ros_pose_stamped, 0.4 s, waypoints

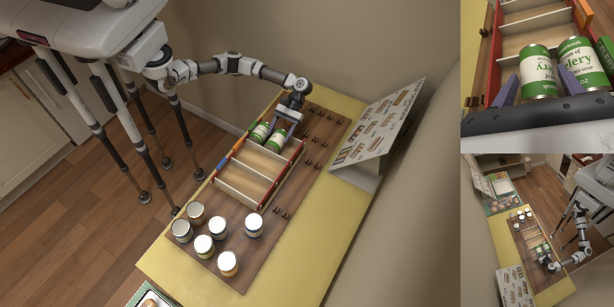R 720 51 96, -15 -80 -58, -98 18 0, 69. Base. Camera 905 -682 1093, -28 48 -83, 91 42 -6
pose: {position: {x: 0.7197, y: 0.0505, z: 0.0962}, orientation: {x: 0.568, y: -0.684, z: 0.293, w: 0.352}}
gripper: {position: 0.0690}
base: {forward: 0.0000, left: 0.0000, turn_left: 0.000}

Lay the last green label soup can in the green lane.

pose: {position: {x: 0.7122, y: 0.0520, z: 0.1117}, orientation: {x: 0.568, y: -0.684, z: 0.293, w: 0.352}}
